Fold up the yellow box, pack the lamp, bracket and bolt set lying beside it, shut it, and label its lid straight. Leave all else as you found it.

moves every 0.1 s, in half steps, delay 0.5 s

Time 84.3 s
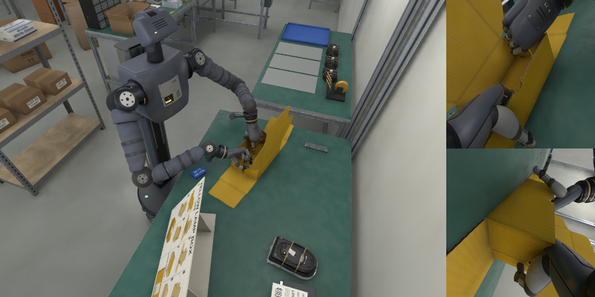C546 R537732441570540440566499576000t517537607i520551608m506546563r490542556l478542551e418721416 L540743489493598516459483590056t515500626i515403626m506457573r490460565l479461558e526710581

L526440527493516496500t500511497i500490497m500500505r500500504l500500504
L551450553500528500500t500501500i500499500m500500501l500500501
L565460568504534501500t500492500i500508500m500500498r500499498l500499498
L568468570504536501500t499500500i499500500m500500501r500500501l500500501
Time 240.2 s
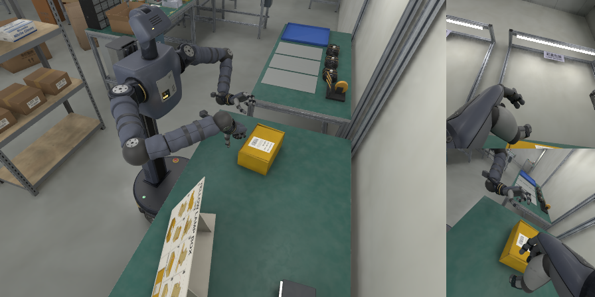C546 R514695448501600501555498583030t515516625i515578626m506544574r490540566l478539559e431657394 L536698512543515411442580485042t515481624i523425625m507425625r490459566l479461560e507684625

done
